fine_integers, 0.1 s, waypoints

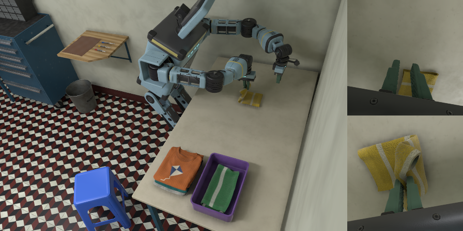R 472 96 868, 9 0 -100, -99 -5 -9, 8. L 647 173 922, -1 -1 -100, 3 -100 1, 21. Base. Camera 926 -1304 2118, -43 56 -70, 86 50 -13
47192,9595,86845,-22322,21163,-944,780,64695,17294,92232,31325,450,-85,2063,0,0,0

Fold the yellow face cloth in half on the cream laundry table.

49371,9745,85338,-22240,21091,-1072,651,64682,17325,92177,31404,450,-137,2063,28,-98,7
